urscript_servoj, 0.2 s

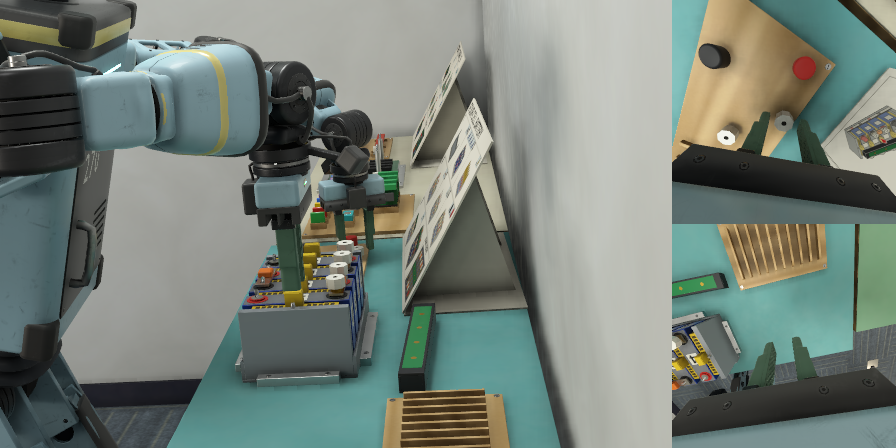R joints 124 70 -110 124 93 -85 -121, 376 -330 208, 0 -2 -100, -10 -99 2, 24. L joints 94 60 -103 97 -99 68 -38, 457 366 35, 0 0 -100, 98 21 0, 39. Torso joints 484. Base. Camera 440 -1474 572, -1 97 -26, 100 -1 -9
servoj([2.1691, 1.2167, -1.9188, 2.1717, 1.6310, -1.4897, -2.1062]) # right
rq_move(199) # right
servoj([1.6347, 1.0422, -1.7902, 1.6931, -1.7307, 1.1918, -0.6687]) # left
rq_move(164) # left
set_torso([0.484])
set_base([0.000, 0.000, 0.0000])

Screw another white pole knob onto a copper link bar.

servoj([1.6318, 1.0398, -1.7907, 1.6891, -1.7319, 1.1892, -0.6691]) # left
